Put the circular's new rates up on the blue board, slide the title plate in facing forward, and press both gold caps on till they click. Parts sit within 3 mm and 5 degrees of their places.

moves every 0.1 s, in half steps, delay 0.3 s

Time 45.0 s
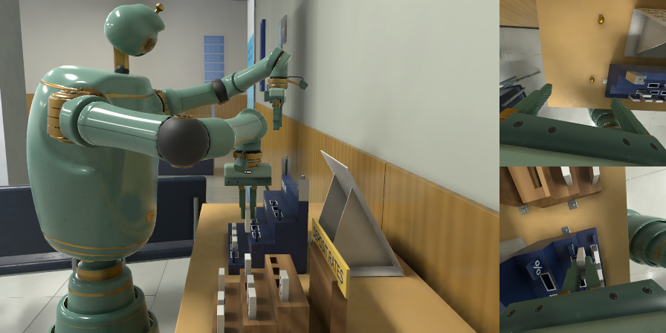C510 R500579518500600499400500496011e473524451 L524535623500600501486501401110e473504668

R510524543
R504524516
R501516502
hold
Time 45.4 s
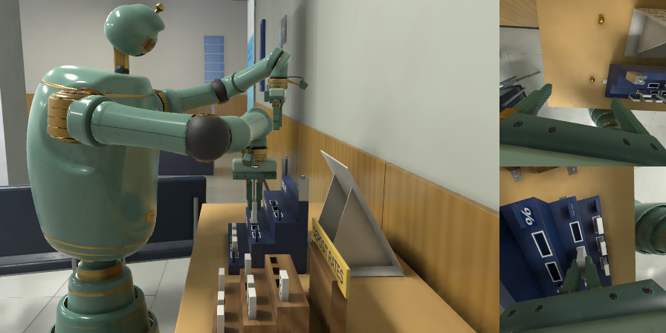C510 R504581533500600499400500496011e479525465 L524535623500600501486501401110e473504668

R500502500
hold
hold
hold
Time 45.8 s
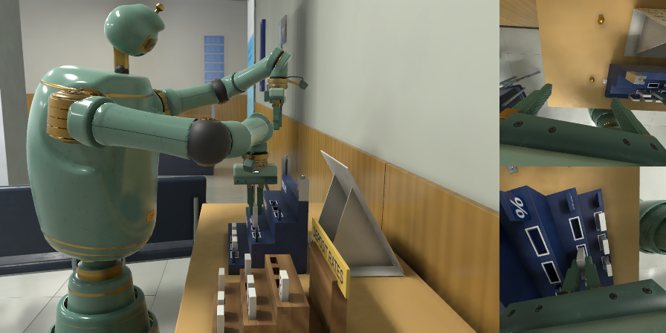C510 R504584533500600500400500496011e479527465 L524535623500600501486501401110e473504668

R497502499501498502500
R498506501
R500510500499500503500
R500510500
R500510500
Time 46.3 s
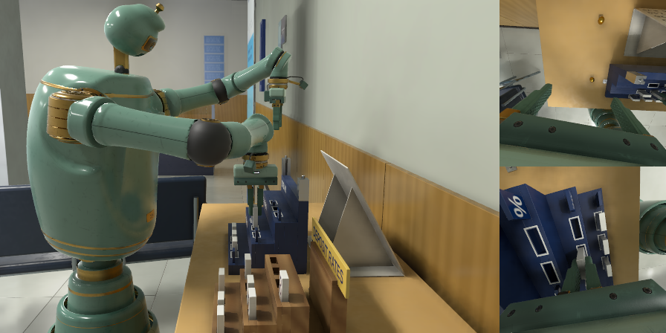C510 R504585533499600500400499496011e479527465 L524535623500600501486501401110e473504668

R500510500
R500510500
R500510500
R500508500
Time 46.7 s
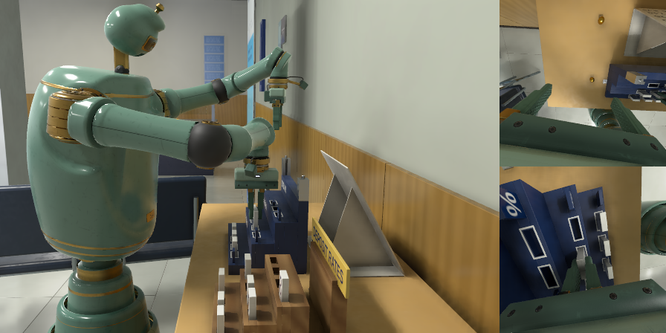C510 R504587534499600500400499496011e479529466 L524535623500600501486501401110e473504668

hold
hold
R499500498501500497519
hold
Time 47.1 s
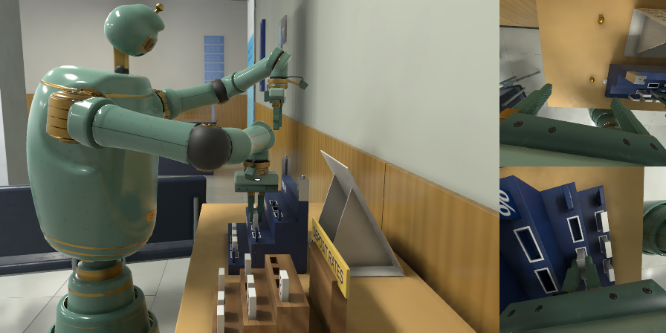C510 R504589534498600500400498496011e479530466 L524535623500600501486501401110e473504668

R500500500500500500500
hold
R498494501
R497474499
R496452493e501478493
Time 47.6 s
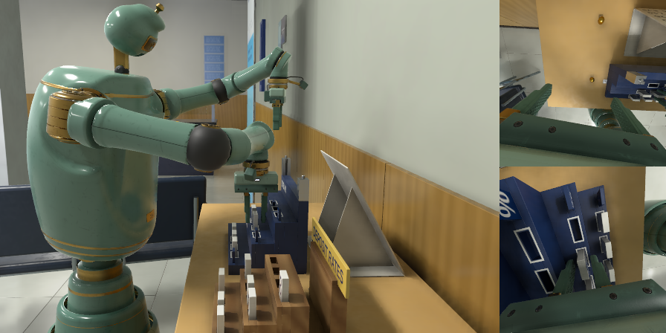C510 R504589533499600500400499496030e479530466 L524535623500600501486501401110e473504668

R489436472e494470472
R483438448
R477470419
R470506403
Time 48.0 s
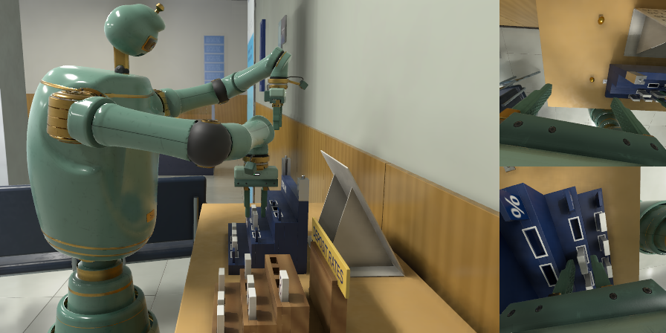C510 R504582532499600500400499496030e478525463 L525535623500600501486500401110e473504668

R469524396
R469528396
R470528398
R469528396
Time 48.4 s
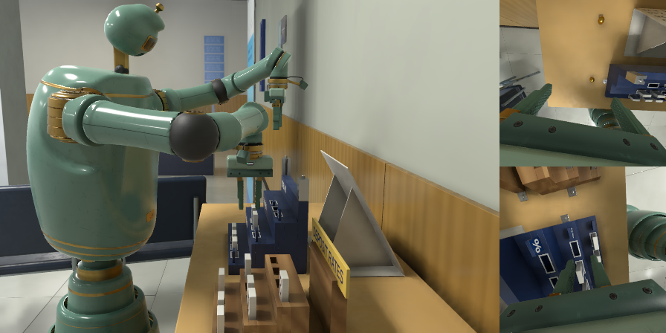C510 R498577515499600500400499496030e469523445 L524535623499600501486500401110e473504668

R470528398
R470530400
R470536403
R474548414497500499500
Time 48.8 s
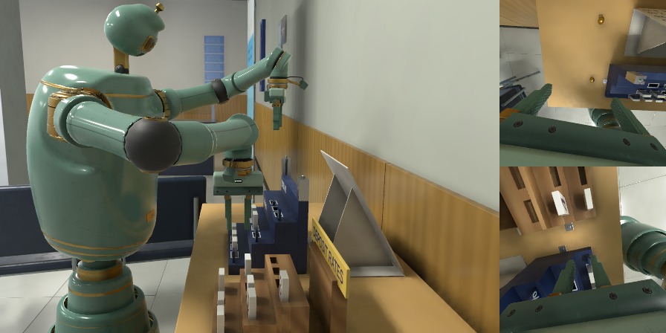C510 R491584492499600501400499496030e452525428 L524535623500600500486500401110e473504668

R483562448
R493566479
R499550494
R499528498
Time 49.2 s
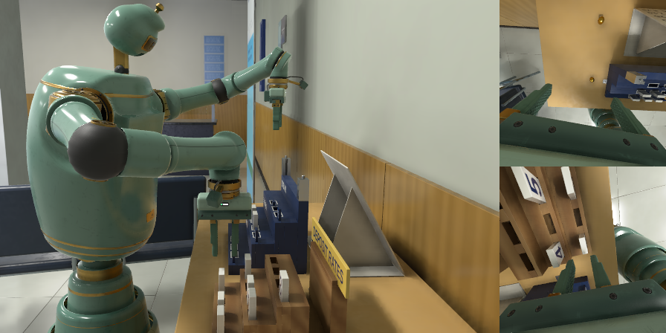C510 R485593473499600500400499496030e438527420 L524534623500600501486500401110e473504668

R500512500
R498504501
hold
R500500500
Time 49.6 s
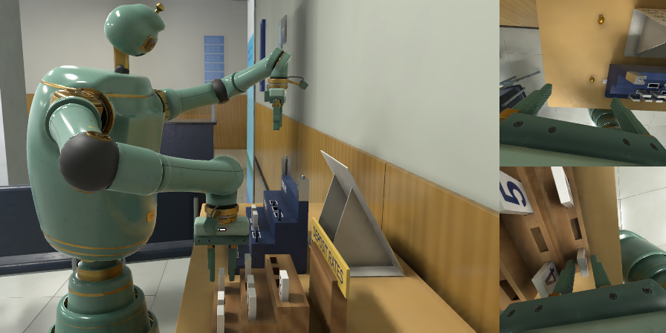C510 R485603472499600500400499496030e438530420 L524535623500600501486501401110e473504668

hold
hold
R498498501500500500470
hold
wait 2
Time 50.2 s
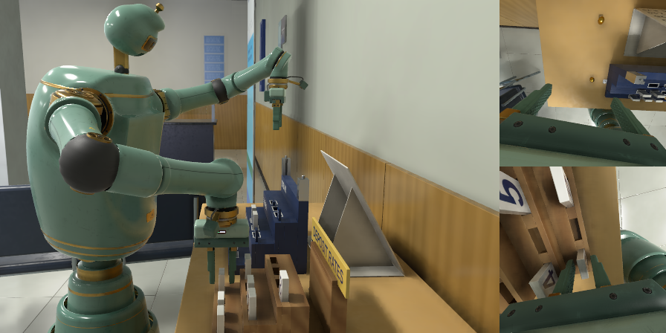C510 R485603472499600500400499496030e438530420 L524535623500600501486501401110e473504668

hold
R500488500
R500470500
R502448512
R511428533
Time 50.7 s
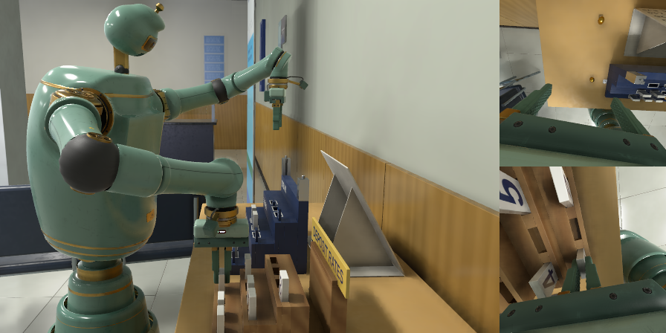C510 R485603472499600500400499496011e438530420 L524535623500600501486501401110e473504668

R520428553
R527436570
R531442579
R530444579
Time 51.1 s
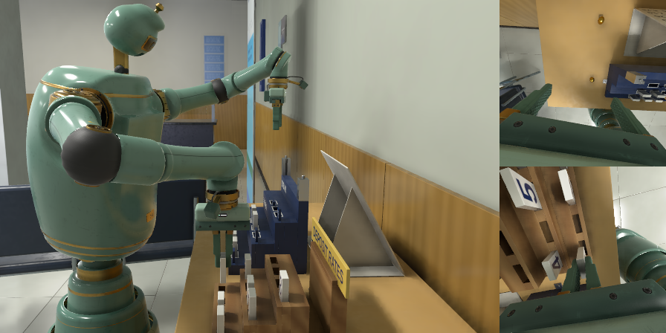C510 R486590476500600500400500496011e443525422 L524534623500600501486501401110e473504668

R530444579
R529444578
R530450579
R532460583502500499500
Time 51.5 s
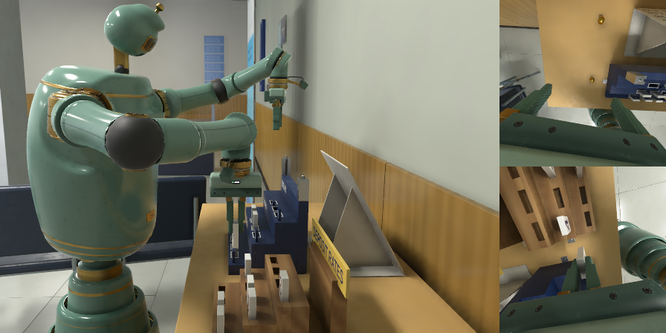C510 R494578493499600499400499496011e459521433 L524535623500600501486501401110e473504668

R530490579
R527530570
R520558549e524544544
R509566525502500499500
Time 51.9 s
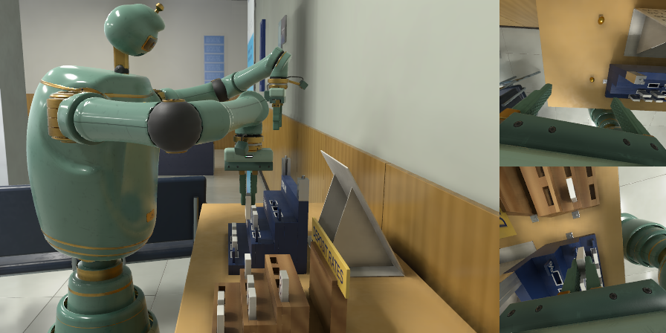C510 R501568511499600499400499496011e471517448 L524535623500600501486501401110e473504668

R502556508
R500536500
R499518498
R499508498
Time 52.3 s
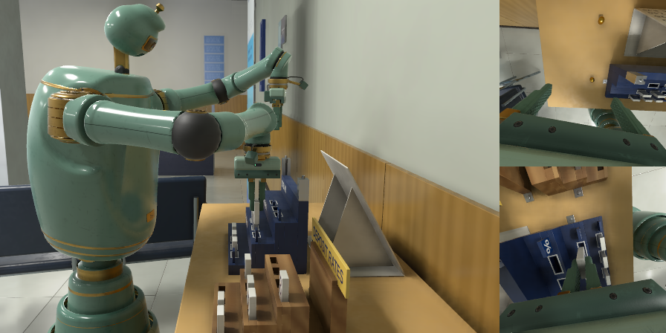C510 R504580520499600500400499496011e475525454 L525535623500600501486501401110e473504668

hold
hold
hold
R498500501
